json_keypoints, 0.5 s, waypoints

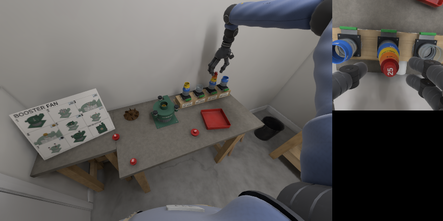R 931 -535 1053, 1 3 -100, -20 98 3, 63, tips 0 -44 177, 15 42 178, -15 42 178. Base. Camera 138 -21 1536, 68 -11 -73, -16 -99 0
{"arm": {"points": [929.1, -539.0, 1172.6, 938.8, -575.9, 1051.5, 922.2, -494.8, 1053.8], "thumb": [0.0, -43.6, 176.8], "index": [15.2, 41.9, 178.4], "middle": [-15.2, 41.7, 178.4]}, "base": [0.0, 0.0, 0.000]}

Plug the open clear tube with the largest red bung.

{"arm": {"points": [881.9, -506.7, 1192.7, 892.6, -549.4, 1071.4, 873.7, -456.9, 1074.0], "thumb": [0.0, -49.0, 176.7], "index": [15.2, 48.0, 178.3], "middle": [-15.2, 48.0, 178.3]}}
